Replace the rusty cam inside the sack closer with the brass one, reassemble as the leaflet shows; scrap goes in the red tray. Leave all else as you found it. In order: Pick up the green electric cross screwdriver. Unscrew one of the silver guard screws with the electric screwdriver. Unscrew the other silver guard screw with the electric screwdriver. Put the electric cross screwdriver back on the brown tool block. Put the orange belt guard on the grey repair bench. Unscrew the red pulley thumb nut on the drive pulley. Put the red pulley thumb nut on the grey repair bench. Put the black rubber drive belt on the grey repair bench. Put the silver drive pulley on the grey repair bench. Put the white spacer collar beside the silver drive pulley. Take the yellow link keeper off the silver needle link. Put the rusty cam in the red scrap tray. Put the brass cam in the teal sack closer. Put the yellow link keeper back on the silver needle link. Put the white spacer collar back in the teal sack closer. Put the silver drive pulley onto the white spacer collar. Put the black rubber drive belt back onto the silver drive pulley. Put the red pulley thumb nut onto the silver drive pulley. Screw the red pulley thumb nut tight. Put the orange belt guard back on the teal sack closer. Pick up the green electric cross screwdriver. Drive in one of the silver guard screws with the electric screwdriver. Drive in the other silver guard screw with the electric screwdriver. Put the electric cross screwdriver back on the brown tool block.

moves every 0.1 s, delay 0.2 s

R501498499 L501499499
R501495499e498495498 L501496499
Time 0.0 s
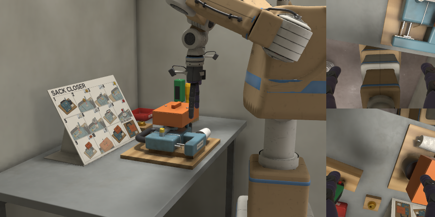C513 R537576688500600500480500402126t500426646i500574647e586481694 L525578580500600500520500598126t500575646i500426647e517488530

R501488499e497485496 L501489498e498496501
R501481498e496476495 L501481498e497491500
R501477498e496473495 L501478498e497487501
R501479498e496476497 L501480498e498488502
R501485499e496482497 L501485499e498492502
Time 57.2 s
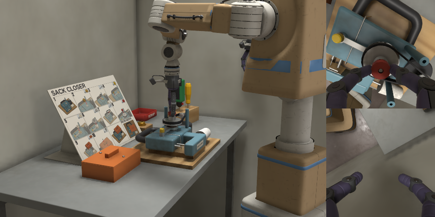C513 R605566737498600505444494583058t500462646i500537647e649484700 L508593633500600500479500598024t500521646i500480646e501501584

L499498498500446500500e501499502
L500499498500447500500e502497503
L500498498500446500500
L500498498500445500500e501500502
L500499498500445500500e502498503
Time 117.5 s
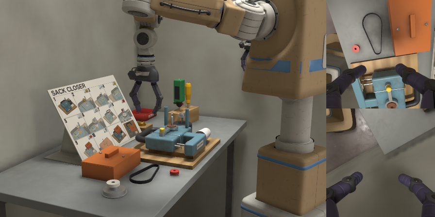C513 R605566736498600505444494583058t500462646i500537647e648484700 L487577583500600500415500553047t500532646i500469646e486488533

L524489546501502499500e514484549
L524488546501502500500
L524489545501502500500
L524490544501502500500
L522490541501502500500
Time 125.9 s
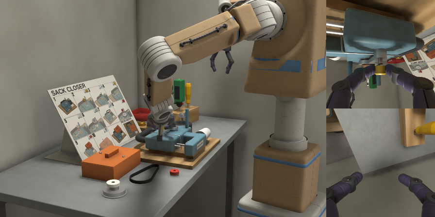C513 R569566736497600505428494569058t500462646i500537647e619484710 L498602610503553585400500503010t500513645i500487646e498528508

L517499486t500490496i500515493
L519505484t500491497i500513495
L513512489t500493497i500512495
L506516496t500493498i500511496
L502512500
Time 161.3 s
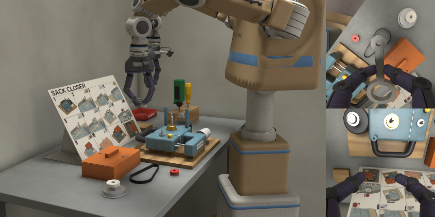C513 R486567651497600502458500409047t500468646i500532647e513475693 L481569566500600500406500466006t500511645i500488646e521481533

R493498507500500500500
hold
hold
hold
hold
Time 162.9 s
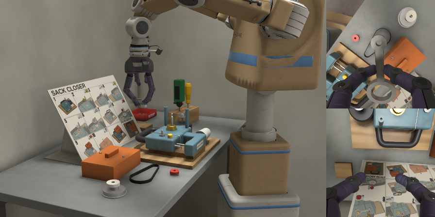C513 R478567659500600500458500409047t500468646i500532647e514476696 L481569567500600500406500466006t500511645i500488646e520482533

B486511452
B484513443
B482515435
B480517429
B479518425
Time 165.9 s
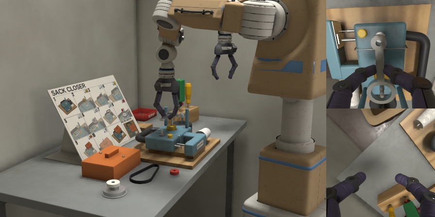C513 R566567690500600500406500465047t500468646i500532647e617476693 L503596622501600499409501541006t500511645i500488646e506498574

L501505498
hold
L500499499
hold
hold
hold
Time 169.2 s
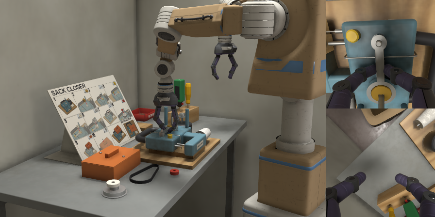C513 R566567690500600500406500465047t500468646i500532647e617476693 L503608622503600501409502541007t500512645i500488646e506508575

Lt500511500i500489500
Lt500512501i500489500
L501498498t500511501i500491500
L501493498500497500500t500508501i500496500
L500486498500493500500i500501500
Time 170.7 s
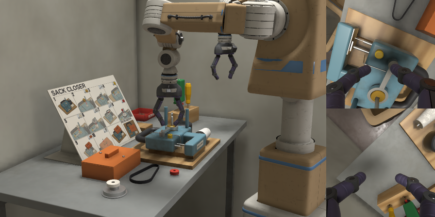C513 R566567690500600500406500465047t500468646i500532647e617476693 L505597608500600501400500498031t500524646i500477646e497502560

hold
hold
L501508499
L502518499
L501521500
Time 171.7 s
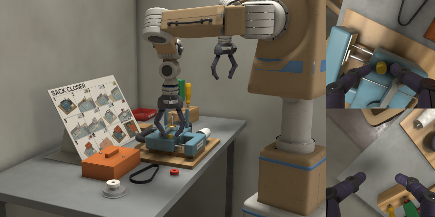C513 R566567690500600500406500465047t500468646i500532647e617476693 L506607606500600500400500495031t500524646i500477646e497509560

L501499499t500497499i500504499
Lt500493498i500510497
Lt500489497i500516495
Lt500491498i500514496
L501498499t500504502i500495503
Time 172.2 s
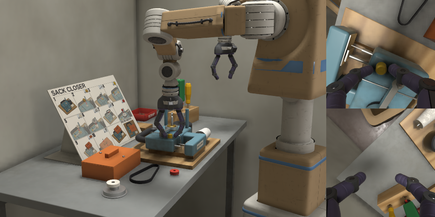C513 R566567690500600500406500465047t500468646i500532647e617476693 L506608606500600500400500495020t500519644i500483645e497509560

Lt500500501i500499501
Lt500496498i500506498
Lt500490497i500514495
Lt500502501i500497502
Lt500498500i500502500
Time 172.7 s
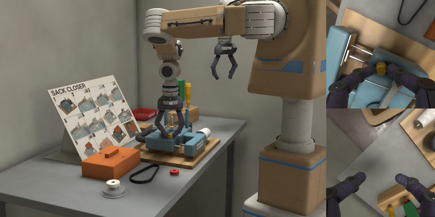C513 R566567690500600500406500465047t500468646i500532647e617476693 L506608606500600500400500495015t500517644i500486645e497509560

Lt500494498i500508497
Lt500491497i500513495
hold
Lt500491497i500513495
L501496499
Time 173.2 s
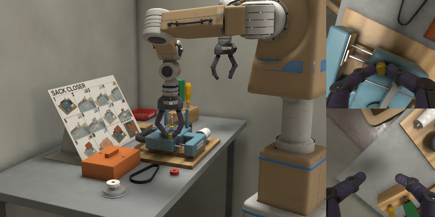C513 R566567690500600500406500465047t500468646i500532647e617476693 L506608606500600500400500495014t500516645i500486645e497509560

L501490499
L500484500
L497481502500502500500
L494482504500503500500
L489489508500504500500
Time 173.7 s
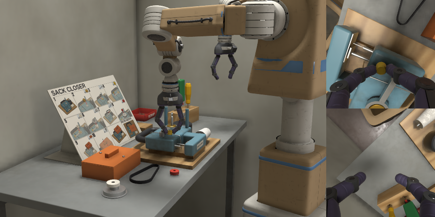C513 R566567690500600500406500465047t500468646i500532647e617476693 L505603606500600501400500496013t500516645i500487645e497507560

L486496511499504500500
L487499511499503500500
L490499507500502501500
L496499503
hold
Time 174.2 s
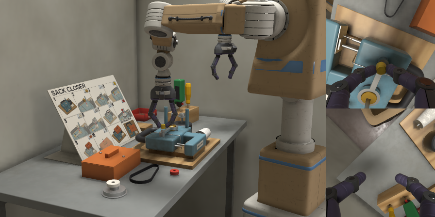C513 R566567691500600500406500465047t500468646i500532647e617476693 L499600611501600500400501502013t500516645i500487645e499504563

hold
hold
L501500499
L502502499
L502503499
L502504499
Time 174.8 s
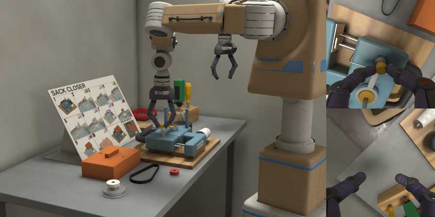C513 R566567690500600500406500465047t500468646i500532647e617476693 L498600612500600500400500503013t500516645i500487645e499504564

L501504499
L501504499
L501503499
hold
hold
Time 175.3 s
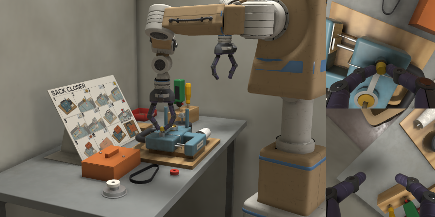C513 R566567690500600500406500465047t500468646i500532647e617476693 L498603612500600500400500503013t500516645i500487645e499506565

Lt500492497i500512496
Lt500496499i500505498
Lt500501500i500499500
Lt500503500i500498500
Li500498500
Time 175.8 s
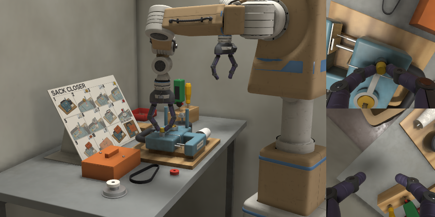C513 R566567690500600500406500465047t500468646i500532647e617476693 L498603612500600500400500503013t500516645i500486645e500507565

Lt500501500
Li500499500
L501497499t500501500i500498500
L501492499i500497501
L499487498t500501501i500497501
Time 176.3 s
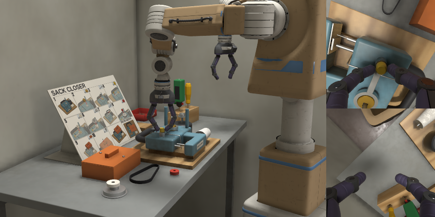C513 R566567690500600500406500465047t500468646i500532647e617476693 L498603612500600500400500503019t500519645i500484645e500507565

L493488499
L487493500
L488499499
L493503499t500501500i500499500
L498506499
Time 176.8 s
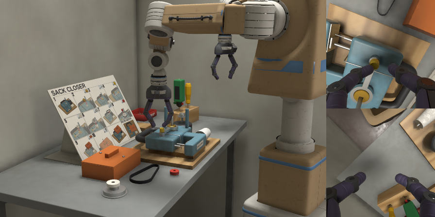C513 R566567690500600500406500465047t500468646i500532647e617476693 L494599612500600500400500502023t500520646i500481646e499504564

L500507499
hold
Li500499503
L500501499i500498503
L500497499
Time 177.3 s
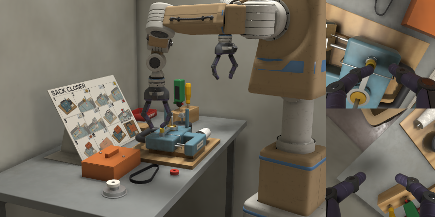C513 R566567690500600500406500465047t500468646i500532647e617476693 L494601612500600500400500503023t500521646i500481645e499505565

L500495499
L501494499i500499502
L502494498i500501500
Li500501499
hold
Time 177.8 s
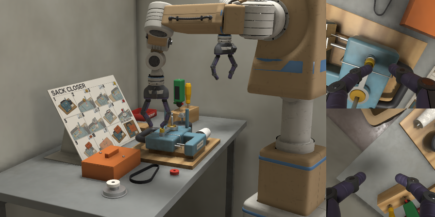C513 R566567691500600500406500465047t500468646i500532647e617476693 L493599612500600500400500503026t500521646i500479648e499504564

hold
L501489499500502500500t500505500i500495500
L501478499500504500500t500515500i500485500
L501465499500505500500
L502455499500507500500
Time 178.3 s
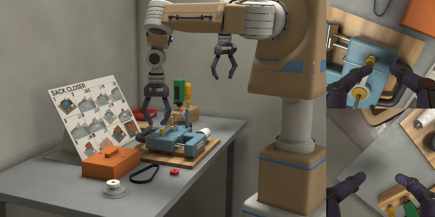C513 R566567690500600500406500465047t500468646i500532647e617476693 L493596612500600500400500505030t500524646i500478647e499503564

L504449496500508500500e504462496
L507450491499509499500e506458493
L513459482499510499500e503463483
L520472474499509500500e500473478
L519485474500507500500e498484480
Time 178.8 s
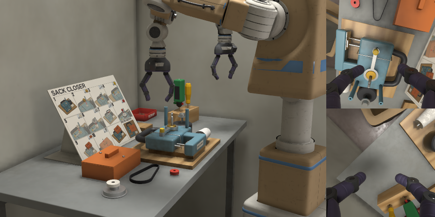C513 R566567690500600500406500465047t500468646i500532647e617476693 L495572610500600500402499519054t500536646i500465647e499486559

L515494479500504499500
L508499489499502499500
hold
hold
hold
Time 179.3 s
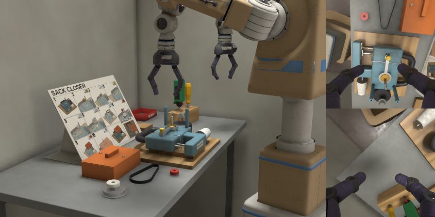C513 R566567690500600500406500465047t500468646i500532647e617476693 L502567600499600501404499528054t500536646i500465647e498477549

B500500499
B500500489
B500499472
B499499458
B499499455
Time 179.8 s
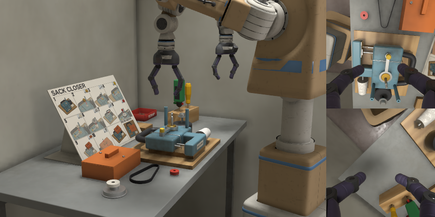C513 R567567691500600500406500466047t500468646i500532647e619476693 L502567601500600500404500529054t500536646i500465647e498477551

B499500464
B500500482
hold
hold
hold
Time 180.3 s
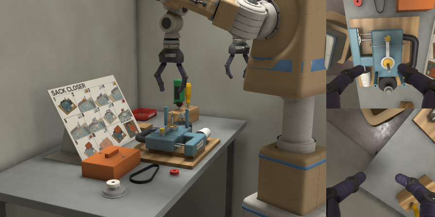C513 R582567696499600500402499478047t500468646i500532647e633476691 L507567616500600500409500541054t500536646i500465647e496477566

hold
hold
L497502491
L491506481
L485510469
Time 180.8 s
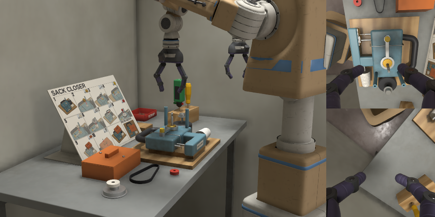C513 R582567696500600500402500478047t500468646i500532647e633476691 L506567615500600500409500541054t500536646i500465647e496477566

L480512461
L478514456
L478515455
L478515456
L477515455e495511460
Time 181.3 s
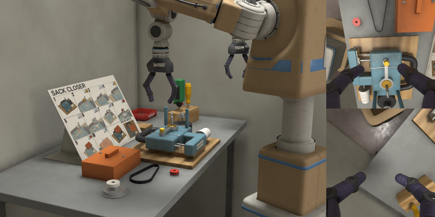C513 R582567696500600500402500478047t500468646i500532647e633476691 L497573599500600500409500541054t500536646i500465647e489482550

L477514455
L478514456
L478515455
L478515455
L477515455
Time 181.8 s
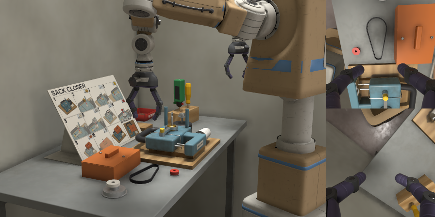C513 R582567696500600500402500478047t500468646i500532647e633476691 L483583573500600500409500541054t500536646i500465647e487489526

L477514456
L478514456
L478515457e509518476
L479519459e508517481
Re498502500 L481524461e506514488
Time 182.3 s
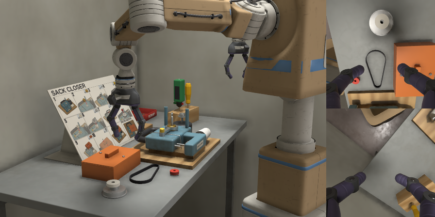C513 R582567696500600500402500478047t500468646i500532647e633476691 L471591551501600500409500541054t500536646i500465647e491499506

L486529472e501510499
L491533482e497508507
L497529492e495510510
L501521498
L502511500
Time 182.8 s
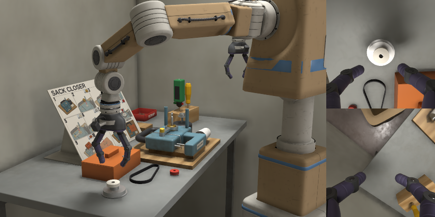C513 R582567696500600500402500478047t500468646i500532647e633477691 L461608532501600500409501541054t500536646i500465647e494506501

L502502501
hold
hold
hold
hold
L501498501
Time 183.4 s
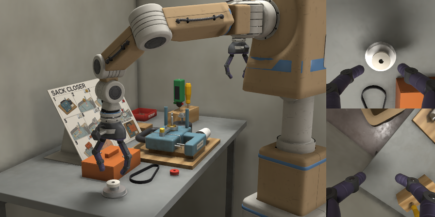C513 R582567696500600500402500478047t500468646i500532647e633476692 L462612532500600500409500541054t500536646i500465647e493508503

L501497502
hold
L502498501
hold
hold
L502508500
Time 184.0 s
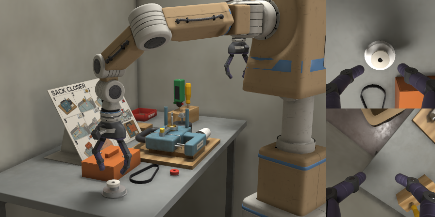C513 R582567696500600500402500478047t500468646i500532647e633476691 L461612533500600500409500541054t500536646i500465647e493508503

L502517500
L502521501
L502519500
L501512500
L501505500
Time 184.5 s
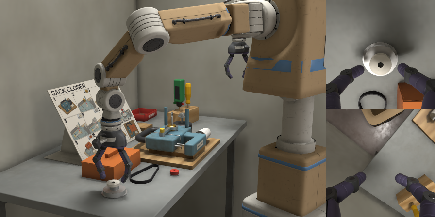C513 R582567696500600500402500478047t500468646i500532647e633476692 L462619533500600500409500541054t500536646i500465647e491510507

hold
hold
hold
Lt500495500i500505500
hold
L502498499t500495500i500505500
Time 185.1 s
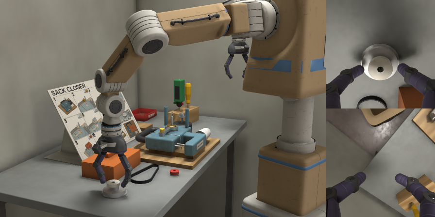C513 R582567696500600500402500478047t500468646i500532647e633476692 L462622533500600500409500541054t500536646i500465647e491512508

Lt500494500i500506500
Lt500494500i500506500
Lt500494500i500506500
Lt500494500i500506500
Lt500498499i500502499
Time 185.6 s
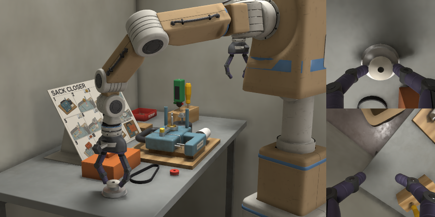C513 R582567696500600500402500478047t500468646i500532647e633476691 L462622533500600500409500541036t500526646i500474647e491512508

Lt500495498i500508497
Lt500491497i500515495
Lt500488496i500517494
L501497500i500516495
L501488501i500516495
L502477502
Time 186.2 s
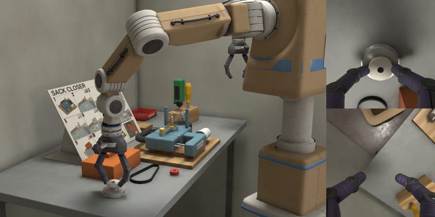C513 R582567696500600500402500478047t500468646i500532647e633476691 L462622533500600500409500541032t500524646i500476646e491512508

L505465505
L507456510
L508450514
L509449518
L512453523
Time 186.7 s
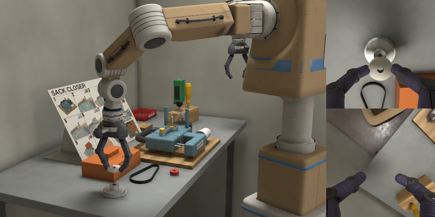C513 R582567696500600500402500478047t500468646i500532647e633476692 L463609536499600500409499541032t500524646i500476646e493507502

L515458530
L519467539
L523478546e486484534
L524489548e485482540
L524494549e487483545
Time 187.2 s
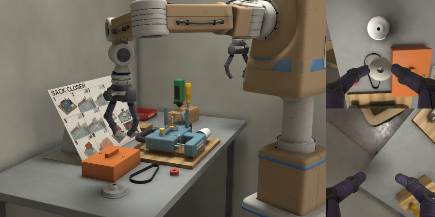C513 R582567696500600500402500478047t500468646i500532647e633477691 L468587548499600501409499541032t500524646i500476646e492502505

L525498549e489485548
L525499548e492488549
L525499549
L524499549
L525499550
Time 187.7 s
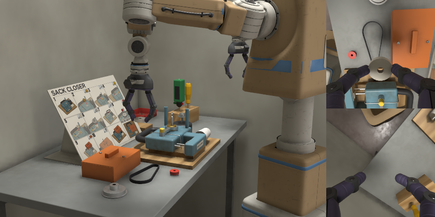C513 R582567696500600500402500478047t500468646i500532647e633476691 L480584574499600499409500541032t500524646i500476646e486494528

L525499549
L524498548
L524499549
L524499548e518500549
L524499548e522500548
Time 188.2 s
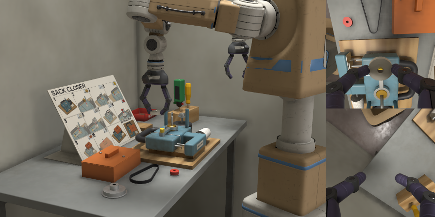C513 R582567696500600500402500478047t500468646i500532647e633476691 L494584604500600499409500541032t500524646i500476646e488493556

L523498548e526502547
L522500544
L516507529
L508513514
L502511504
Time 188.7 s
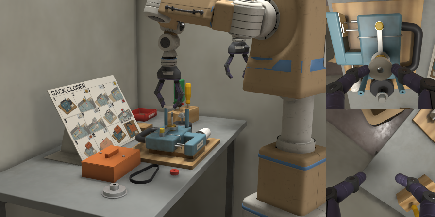C513 R582567696500600500402500478047t500468646i500532647e633476691 L506585630500600499409500541032t500524646i500476646e500494581

L500505499
L500501498
hold
hold
hold
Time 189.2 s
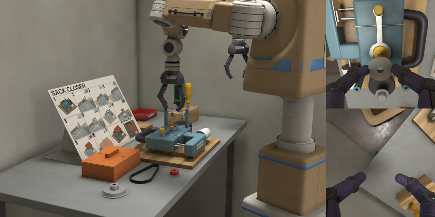C513 R582567696500600500402500478047t500468646i500532647e633476691 L508589634500600500409500541032t500524646i500476646e503497585

hold
L501499497
L500500496
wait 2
L501498499
hold
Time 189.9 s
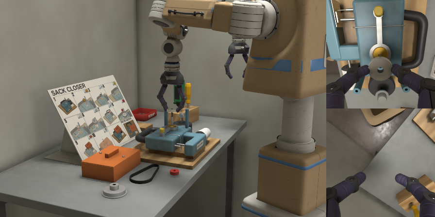C513 R582567696500600500402500478047t500468646i500532647e633476691 L508590633500600500409500541032t500524646i500476646e502497584

L501499499
L501502499
L501504499
L501504499
L501504498
L500504498
L500504498
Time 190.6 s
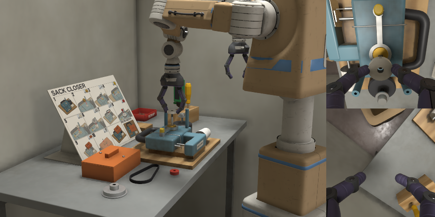C513 R582567696500600500402500478047t500468646i500532647e633476691 L508592634500600500409500541032t500524646i500476646e503499585

L501504499
L501504499
L501504499
L501504499
L500504498
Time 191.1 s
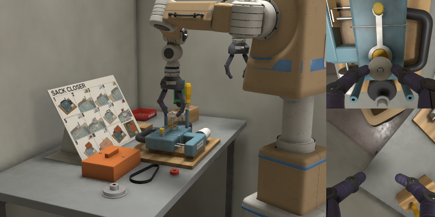C513 R582567696500600500402500478047t500468646i500532647e633476691 L508595634500600500409500541032t500524646i500476646e503501585

L500504498
L501505498
L501505499
L501504499
L501504499
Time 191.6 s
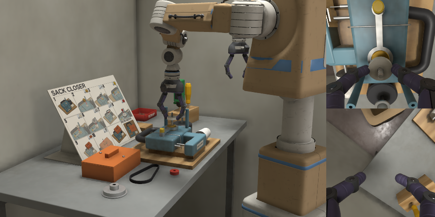C513 R582567696500600500402500478047t500468646i500532647e633476691 L508598633500600500409500541032t500524646i500476646e503503586

L501504498
L501504498
L501505498
L501505499
L500504499
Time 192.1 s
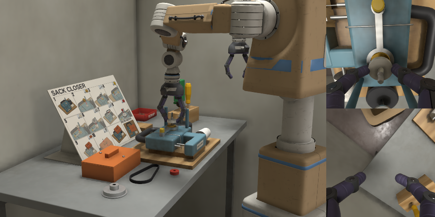C513 R582567696500600500402500478047t500468646i500532647e633476691 L508601633500600500409500541032t500524646i500476646e503505586

L500504499
L501504499
L501503498
hold
hold
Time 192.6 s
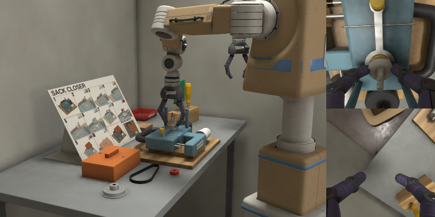C513 R582567696500600500402500478047t500468646i500532647e633476691 L508604634500600500409500541032t500524646i500476646e504507587

L500499499
hold
hold
L501499498
hold
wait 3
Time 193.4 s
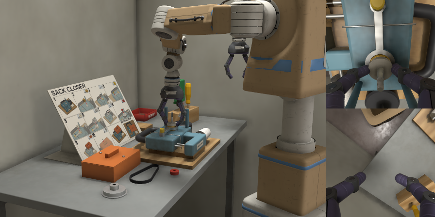C513 R582567696500600500402500478047t500468646i500532647e633476691 L508604634500600500409500541032t500524646i500476646e504507586

L501500499t500491497i500512497
Lt500497499i500504499
L501501499t500501500i500499500
Lt500503500i500497500
Lt500505500i500495500
L501498498t500507500i500492501
L501490498i500490501
L500479499t500503500i500492501
L501465499i500498500
